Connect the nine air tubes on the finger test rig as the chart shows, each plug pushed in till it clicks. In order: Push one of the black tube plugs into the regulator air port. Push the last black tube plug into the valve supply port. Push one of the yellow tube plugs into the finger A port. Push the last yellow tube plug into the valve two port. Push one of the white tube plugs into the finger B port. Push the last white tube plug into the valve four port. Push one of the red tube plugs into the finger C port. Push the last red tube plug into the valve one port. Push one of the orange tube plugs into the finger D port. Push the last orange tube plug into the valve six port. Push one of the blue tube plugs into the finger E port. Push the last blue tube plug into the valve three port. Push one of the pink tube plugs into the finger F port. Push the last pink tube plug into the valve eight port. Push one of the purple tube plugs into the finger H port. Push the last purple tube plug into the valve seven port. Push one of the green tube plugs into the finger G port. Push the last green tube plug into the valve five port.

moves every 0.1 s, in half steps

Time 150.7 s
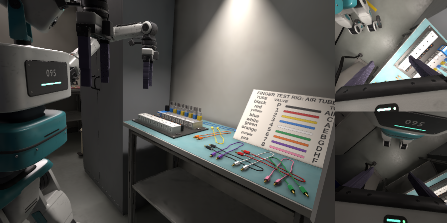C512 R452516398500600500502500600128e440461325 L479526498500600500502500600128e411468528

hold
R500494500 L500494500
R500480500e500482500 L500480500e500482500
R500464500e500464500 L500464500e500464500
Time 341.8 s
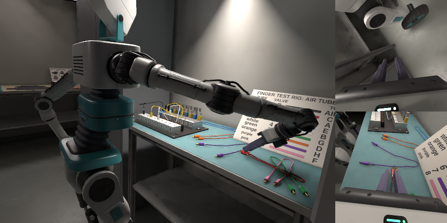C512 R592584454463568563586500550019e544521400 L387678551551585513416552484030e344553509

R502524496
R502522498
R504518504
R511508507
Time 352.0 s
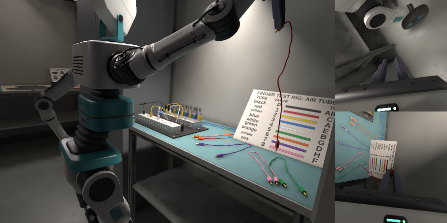C512 R606458453545577546559436549012e538468400 L387678551551585513416552484030e343553509

hold
hold
hold
hold
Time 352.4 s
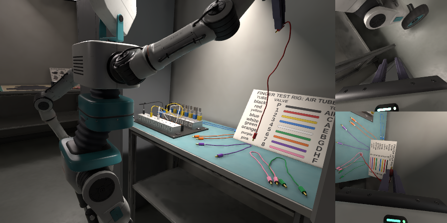C512 R606458453545577546559436549012e538468400 L387678551551585513416552484030e343553509

hold
hold
hold
hold
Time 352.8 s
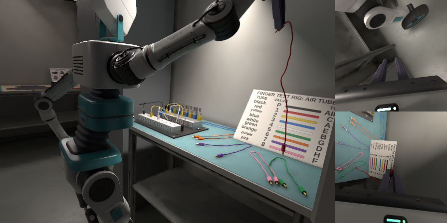C512 R606458453545577546559436549012e538468400 L387678551551585513416552484030e343553509

hold
hold
hold
hold
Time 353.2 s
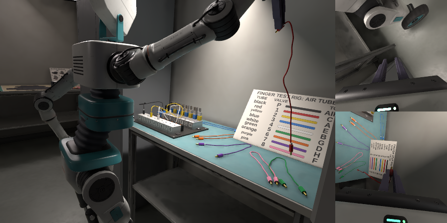C512 R606458453545577546559436549012e538468400 L387678551551585513416552484030e343553509

hold
hold
hold
hold
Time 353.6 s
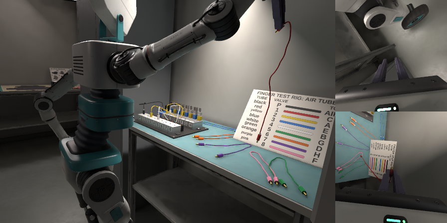C512 R606458453545577546559436549012e538468400 L387678551551585513416552484030e343553509

hold
hold
hold
hold
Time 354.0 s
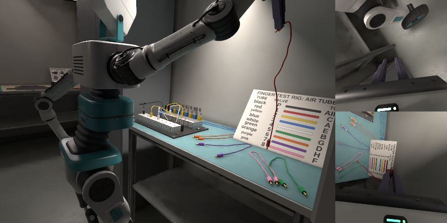C512 R606458453545577546559436549012e538468400 L387678551551585513416552484030e343553509

hold
hold
hold
hold
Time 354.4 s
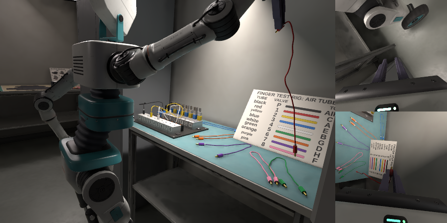C512 R606458453545577546559436549012e538468400 L387678551551585513416552484030e343553509

hold
hold
hold
hold
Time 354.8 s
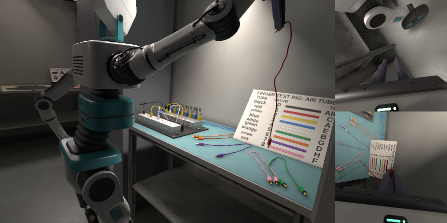C512 R606458453545577546559436549012e538468400 L387678551551585513416552484030e343553509

hold
hold
hold
hold
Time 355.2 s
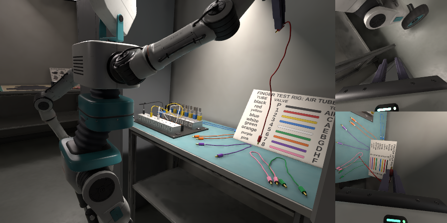C512 R606458453545577546559436549012e538468400 L387678551551585513416552484030e343553509

hold
hold
hold
hold
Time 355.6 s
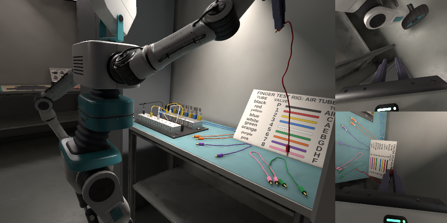C512 R606458453545577546559436549012e538468400 L387678551551585513416552484030e343553509

hold
hold
hold
hold
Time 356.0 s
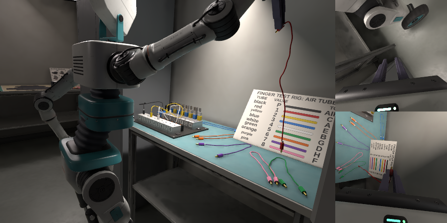C512 R606458453545577546559436549012e538468400 L387678551551585513416552484030e343553509

hold
hold
hold
hold
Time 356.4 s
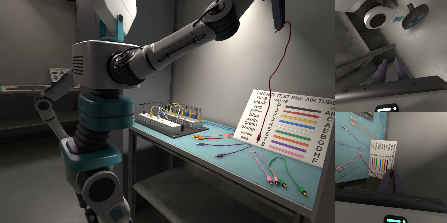C512 R606458453545577546559436549012e538468400 L387678551551585513416552484030e343553509

hold
hold
hold
hold
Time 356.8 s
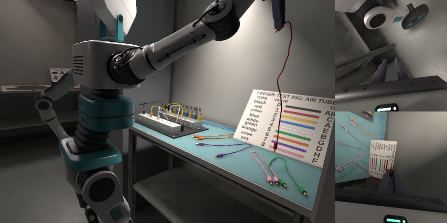C512 R606458453545577546559436549012e538468400 L387678551551585513416552484030e343553509

hold
hold
hold
hold
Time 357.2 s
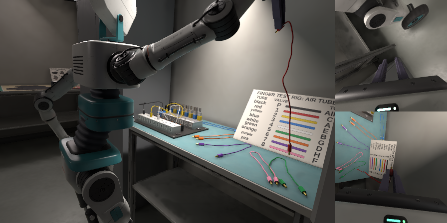C512 R606458453545577546559436549012e538468400 L387678551551585513416552484030e343553509

hold
hold
hold
hold
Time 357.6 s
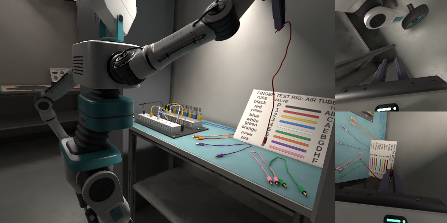C512 R606458453545577546559436549012e538468400 L387678551551585513416552484030e343553509

hold
hold
hold
hold
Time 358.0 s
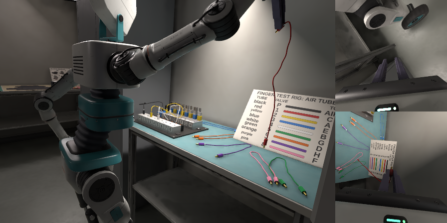C512 R606458453545577546559436549012e538468400 L387678551551585513416552484030e343553509

hold
hold
hold
hold
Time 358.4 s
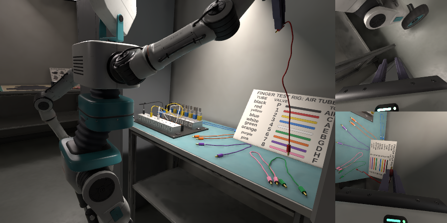C512 R606458453545577546559436549012e538468400 L387678551551585513416552484030e343553509

hold
hold
hold
hold
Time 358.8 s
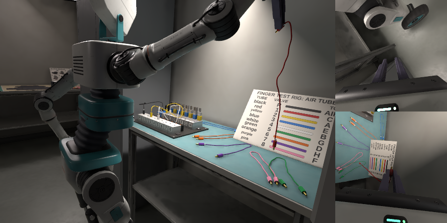C512 R606458453545577546559436549012e538468400 L387678551551585513416552484030e343553509

hold
hold
hold
hold
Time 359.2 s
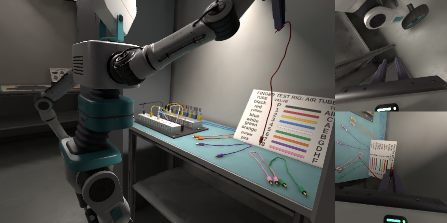C512 R606458453545577546559436549012e538468400 L387678551551585513416552484030e343553509

hold
hold
hold
hold
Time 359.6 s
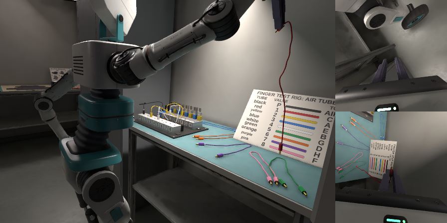C512 R606458453545577546559436549012e538468400 L387678551551585513416552484030e343553509

hold
hold
hold
hold
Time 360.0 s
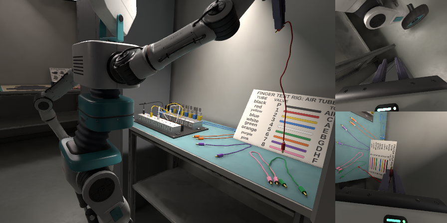C512 R606458453545577546559436549012e538468400 L387678551551585513416552484030e343553509

hold
hold
hold
hold
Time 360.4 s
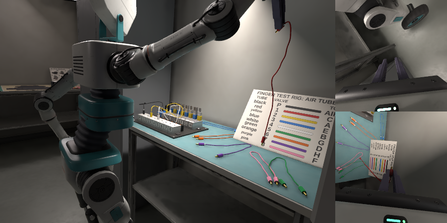C512 R606458453545577546559436549012e538468400 L387678551551585513416552484030e343553509

hold
hold
hold
hold
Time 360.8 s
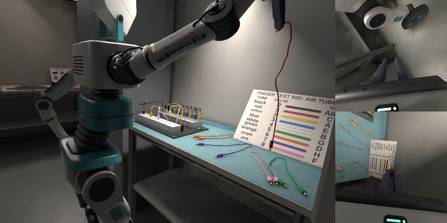C512 R606458453545577546559436549012e538468400 L387678551551585513416552484030e343553509

hold
hold
hold
hold
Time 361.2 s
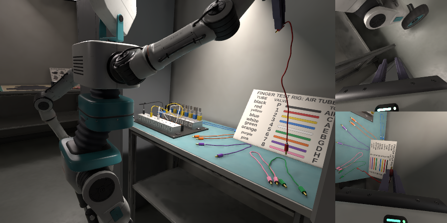C512 R606458453545577546559436549012e538468400 L387678551551585513416552484030e343553509

hold
hold
hold
hold
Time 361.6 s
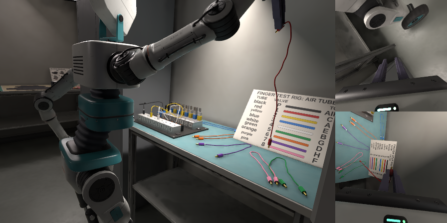C512 R606458453545577546559436549012e538468400 L387678551551585513416552484030e343553509

hold
R475508529494490499500
R452516556488478499500
R445520565484476500500e503500512
